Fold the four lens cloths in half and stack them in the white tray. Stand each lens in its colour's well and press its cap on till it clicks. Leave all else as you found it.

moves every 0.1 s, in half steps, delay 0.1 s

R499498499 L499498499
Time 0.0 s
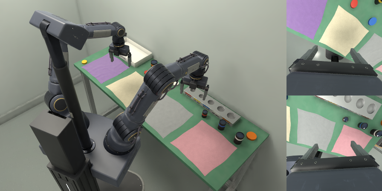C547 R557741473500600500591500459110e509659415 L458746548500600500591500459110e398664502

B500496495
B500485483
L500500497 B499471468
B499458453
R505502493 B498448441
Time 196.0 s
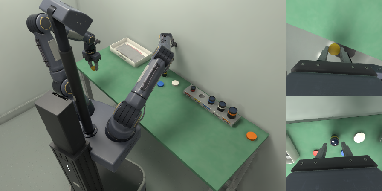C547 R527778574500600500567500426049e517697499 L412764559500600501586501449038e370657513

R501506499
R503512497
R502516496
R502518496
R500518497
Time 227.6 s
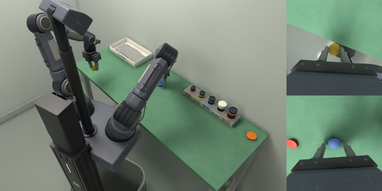C547 R520791550500600500567500425059e521686487 L412764559500600501586501449038e370657513

R499512499
R499510499
R500506500
hold
R500500497
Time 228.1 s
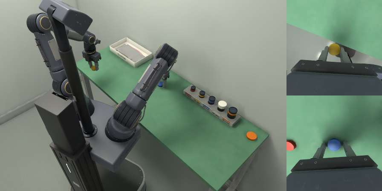C547 R520794550500600500567500426059e521687488 L412764559500600501586501449038e370657513

R500500497500500500460
R499500499500500500460
R499498499500500500460
R499498499500500500460
R500498497500500500460
R500498497500500500490
R499498499500500500490
R499498499500500500490
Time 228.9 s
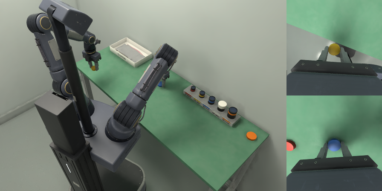C547 R520794550500600500567500426043e521687488 L412764559500600501586501449038e370657513

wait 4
R500494500
R500486500
R499476499
R500468497
R500458497
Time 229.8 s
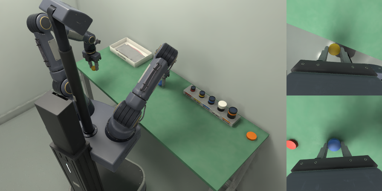C547 R520790550500600500567500425043e521686487 L412764559500600501586501449038e370657513

R500450497
R505446493
R513450488
R532458479
R548470467
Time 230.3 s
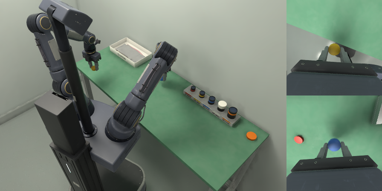C547 R522778549500600500567500426043e519680482 L412764559500600501586501449038e370657513

R560478459
R562480458e524494457
R562480458
R560482459
R560482459
